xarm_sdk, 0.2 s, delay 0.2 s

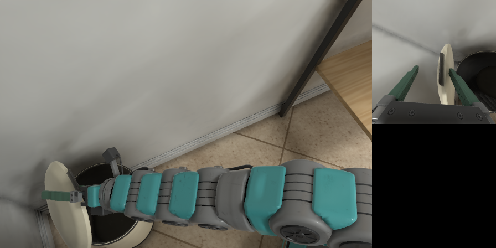R 858 87 579, 86 17 -49, -36 -47 -80, 80. Camera 548 133 1258, 15 -40 -90, -94 -34 0
arm.set_servo_cartesian([858.1, 86.6, 578.8, -121.1, -20.0, -67.4])
arm.set_gripper_position(850)

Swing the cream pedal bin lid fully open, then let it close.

arm.set_servo_cartesian([907.5, 153.4, 582.7, -120.5, -20.0, -67.7])
